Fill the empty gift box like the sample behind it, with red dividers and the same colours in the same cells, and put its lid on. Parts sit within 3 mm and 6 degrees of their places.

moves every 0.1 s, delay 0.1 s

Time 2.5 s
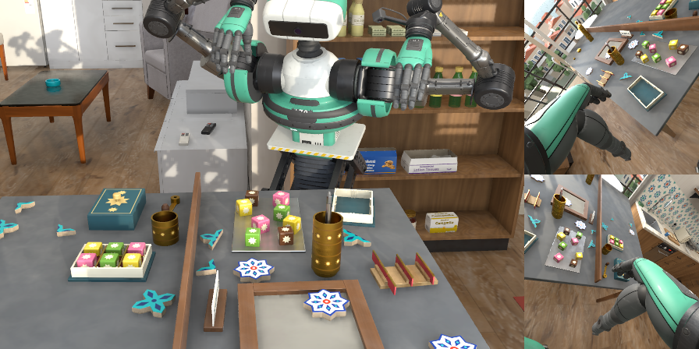C523 R485578604499600500464500407096t515488623i521606624m504606625r487607622l472604602e427560673 L580593578500600501536499593096t515512623i521394624m504394625r487393622l472396602e650597623

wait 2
Li501500500r500511501l500502501
Li502500500m501500500r500542494l502524507
Li502500500m502500500r502563467l506554496
Lr503550448l507561468
Lr502523457l505538455
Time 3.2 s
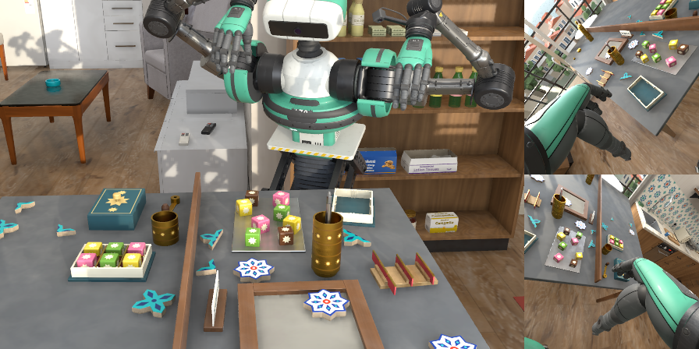C523 R485578604499600500464500407096t515488623i521606624m504606625r487607622l472604602e427560673 L580593578501600501536499593096t515512623i523395624m505394625r488450602l476438605e650597623

Ll501510466
Ll500499484
Lr500500498
Lr500499496l501500496 B502499498
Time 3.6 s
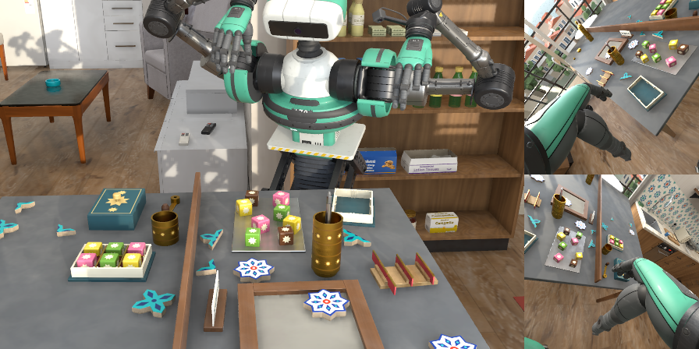C523 R485578604499600500464500407096t515488623i521606624m504606625r487607622l472604602e427560673 L580593578501600501535499593096t515512623i523394624m506394625r490461570l478461563e650597623

B508497492
Lr500500498 B516493484
Lr500500499 B525490475
B531487469
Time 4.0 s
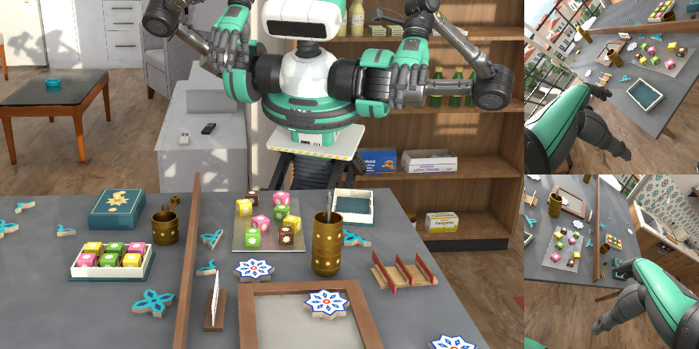C523 R481577604499600500462500407096t515488623i521606624m504606625r487607622l472604602e424560673 L576592575500600500537500593096t515512623i523394624m506394625r490460567l479461559e647597619

R497501498 B536485464
B538483462
L500499501 B538483461
B537484462
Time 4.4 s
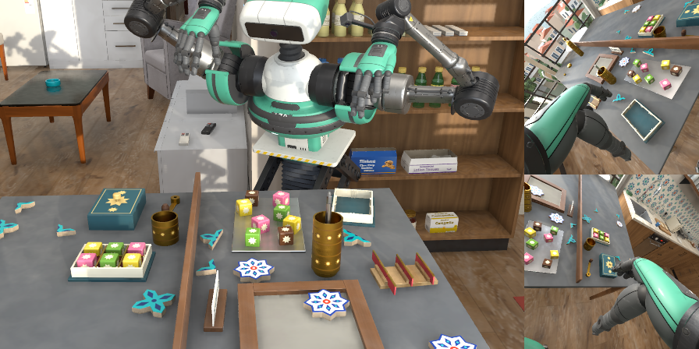C523 R458578598499600500452500412096t515488623i521606624m504606625r487607622l472604602e408560674 L550593559501600501548499588096t515512623i523394624m506394625r490460566l479461559e622598593

B534485465
B529487471
B522491478
B514494485
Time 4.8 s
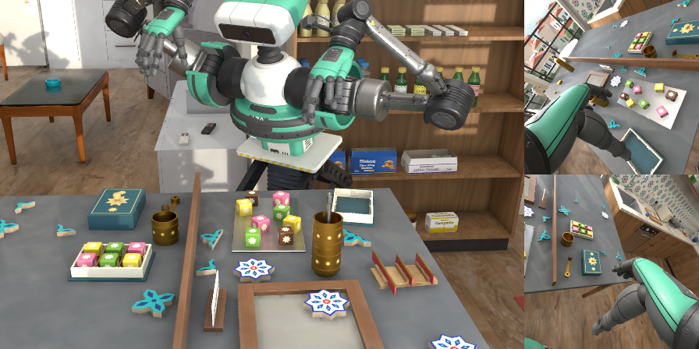C523 R439578596500600501444500417096t515488623i521606624m504606625r487607622l472604602e398560676 L526593548501600501556499583096t515512623i523394624m506394625r490460566l479461559e604598577

B506498493
hold
hold
hold
